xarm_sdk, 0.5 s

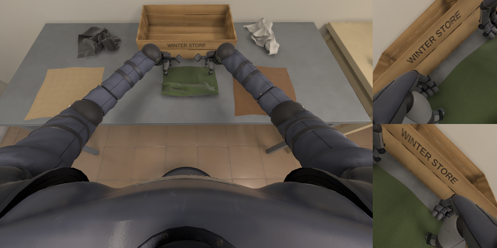R 683 -117 15, 4 1 -100, 99 13 4, 35, tips 15 22 124, 21 72 125, 4 72 125, -13 73 121, -28 75 110. L 677 99 15, 4 -1 -100, -99 15 -4, 35, tips 15 -22 124, 21 -72 125, 4 -72 125, -13 -73 122, -28 -75 110. Base. Head 0 66. Camera 109 0 597, 41 0 -91, 0 -100 0
right.set_servo_cartesian([683.1, -117.4, 15.4, 177.9, 0.0, 97.5])
right.set_gripper_position(313)
right.move_thumb(14.6, 21.8, 124.0)
right.move_index(20.9, 72.2, 125.4)
right.move_middle(3.9, 72.2, 125.0)
right.move_ring(-12.6, 72.7, 121.4)
right.move_little(-27.5, 75.3, 109.6)
left.set_servo_cartesian([677.0, 98.8, 15.5, -177.9, -0.3, -98.6])
left.set_gripper_position(310)
left.move_thumb(14.6, -22.0, 124.1)
left.move_index(21.3, -71.8, 125.2)
left.move_middle(3.8, -72.2, 125.2)
left.move_ring(-12.7, -72.9, 121.9)
left.move_little(-27.6, -75.4, 109.6)
base.move(0.0, 0.0, 0.0)
head.move(0.1, 65.9)

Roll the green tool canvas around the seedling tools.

right.set_servo_cartesian([680.8, -118.0, 12.5, 177.5, 0.1, 97.5])
right.set_gripper_position(151)
right.move_thumb(16.1, 35.5, 121.2)
right.move_index(20.9, 64.4, 123.6)
right.move_middle(3.9, 68.0, 124.3)
right.move_ring(-12.6, 66.7, 121.4)
right.move_little(-27.6, 67.7, 109.6)
left.set_servo_cartesian([674.8, 99.4, 13.1, -177.4, -0.2, -98.6])
left.set_gripper_position(146)
left.move_thumb(16.3, -36.0, 122.3)
left.move_index(20.3, -64.7, 124.4)
left.move_middle(3.8, -67.2, 124.4)
left.move_ring(-12.7, -66.9, 121.9)
left.move_little(-27.7, -68.4, 109.6)
base.move(-0.1, 0.0, 0.0)
